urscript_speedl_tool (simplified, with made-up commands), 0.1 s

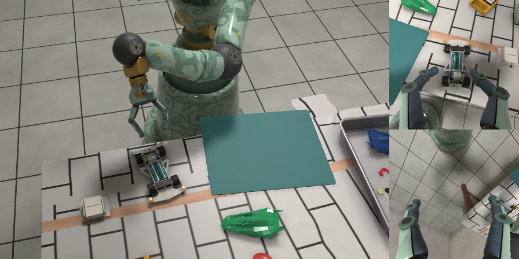R -159 528 853, 0 100 0, 81 0 -58, 83, tips 0 -50 96, 0 49 97. L -79 670 550, 26 76 -59, -91 0 -40, 39, tips 0 25 96, 0 -25 97. Camera 1534, 1 77 64, 100 -2 0

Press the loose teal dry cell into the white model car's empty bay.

halt
